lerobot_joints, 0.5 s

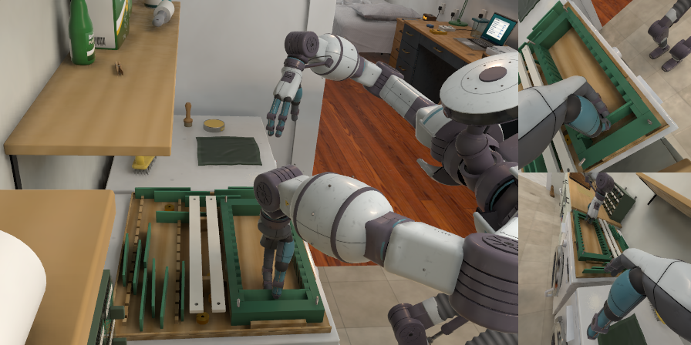R joints 116 88 -54 118 116 -78 -22, 561 -397 194, 0 0 -100, 58 82 0, 119, tips 21 -14 152, 34 130 154, 9 130 155. L joints 150 47 -111 110 105 -76 -35, 670 198 52, 6 52 -85, 3 85 53, 0, tips 21 -49 153, 29 -70 154, 6 -70 154. Torso joints 274. Base. Camera 873 1059 825, -14 -87 -48, -99 12 7
{"right_j1.pos": 115.8, "right_j2.pos": 88.1, "right_j3.pos": -54.4, "right_j4.pos": 117.8, "right_j5.pos": 115.7, "right_j6.pos": -77.6, "right_j7.pos": -21.7, "right_grip.pos": 100, "right_thumb_x.pos": 21.4, "right_thumb_y.pos": -13.7, "right_thumb_z.pos": 151.9, "right_index_x.pos": 34.0, "right_index_y.pos": 130.2, "right_index_z.pos": 153.5, "right_middle_x.pos": 8.9, "right_middle_y.pos": 130.2, "right_middle_z.pos": 154.5, "left_j1.pos": 150.0, "left_j2.pos": 46.9, "left_j3.pos": -111.1, "left_j4.pos": 110.2, "left_j5.pos": 105.2, "left_j6.pos": -76.0, "left_j7.pos": -34.5, "left_grip.pos": 0, "left_thumb_x.pos": 21.2, "left_thumb_y.pos": -49.1, "left_thumb_z.pos": 152.7, "left_index_x.pos": 28.8, "left_index_y.pos": -70.0, "left_index_z.pos": 154.3, "left_middle_x.pos": 5.8, "left_middle_y.pos": -70.0, "left_middle_z.pos": 154.4, "t1.pos": 273.8, "forward.pos": 0.0, "left.pos": 0.0, "turn_left.pos": 0.0}

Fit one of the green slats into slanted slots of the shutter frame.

{"right_j1.pos": 115.8, "right_j2.pos": 88.1, "right_j3.pos": -54.4, "right_j4.pos": 117.8, "right_j5.pos": 115.7, "right_j6.pos": -77.6, "right_j7.pos": -21.7, "right_grip.pos": 100, "right_thumb_x.pos": 21.2, "right_thumb_y.pos": -13.5, "right_thumb_z.pos": 151.9, "right_index_x.pos": 34.0, "right_index_y.pos": 130.3, "right_index_z.pos": 153.7, "right_middle_x.pos": 8.9, "right_middle_y.pos": 130.2, "right_middle_z.pos": 154.5, "left_j1.pos": 150.0, "left_j2.pos": 46.9, "left_j3.pos": -111.1, "left_j4.pos": 110.2, "left_j5.pos": 105.2, "left_j6.pos": -76.0, "left_j7.pos": -34.5, "left_grip.pos": 14, "left_thumb_x.pos": 21.2, "left_thumb_y.pos": -39.2, "left_thumb_z.pos": 152.9, "left_index_x.pos": 28.9, "left_index_y.pos": -78.0, "left_index_z.pos": 154.7, "left_middle_x.pos": 5.8, "left_middle_y.pos": -76.8, "left_middle_z.pos": 154.6, "t1.pos": 273.8, "forward.pos": -0.1, "left.pos": -0.2, "turn_left.pos": 0.0}
